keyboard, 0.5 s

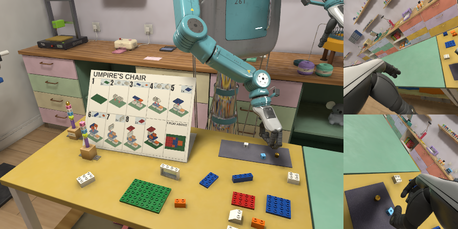R 320 518 701, 0 100 0, 20 0 -98, 14, tips 17 27 106, 17 67 108, 6 44 74. L 558 231 861, 0 100 0, -32 0 95, 96, tips 15 12 123, 21 -106 124, 4 -106 125. Base. Camera 580, -1 49 87, 100 2 0

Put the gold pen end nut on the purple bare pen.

R> d30 f14 w2 q4
